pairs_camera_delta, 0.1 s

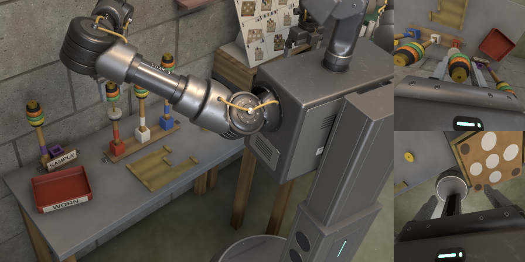R 350 -248 1494, -6 74 67, 87 -29 40, 110. L -262 -116 1347, -7 73 68, -74 42 -52, 49. Base. Camera 1850, 6 -73 -68

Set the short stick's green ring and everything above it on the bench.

R: position x=+0 y=+0 z=-1 rotation rx=+0.1 ry=+0.0 rz=+0.0 | L: position x=+3 y=+32 z=-20 rotation rx=-0.1 ry=+0.0 rz=-0.1 grip=-8 | base forward=+0 left=+0 turn_left=+0.0
